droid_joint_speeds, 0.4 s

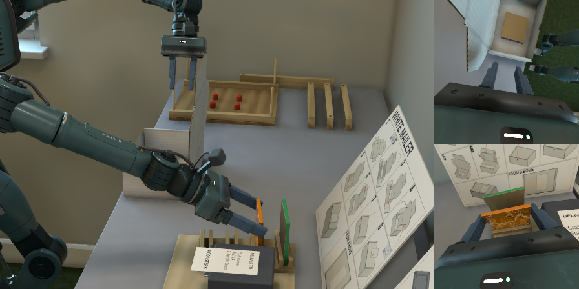R joints 84 41 -115 58 16 -7 -90, 741 -340 900, 88 11 -46, 13 -99 0, 94. L joints 96 45 -98 87 -66 71 -52, 518 166 982, 0 -41 -91, -100 0 0, 36. Torso joints 391. Base. Camera 779 -1554 1575, -9 91 -40, 99 11 2

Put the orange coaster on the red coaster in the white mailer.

[0.45, 0.02, -0.47, 0.28, 0.34, -0.09, 0.06, 0.18, 0.00, 0.00, 0.00, 0.00, 0.00, 0.00, 0.00, 0.67, 0.000, 0.000, 0.000, 0.000]
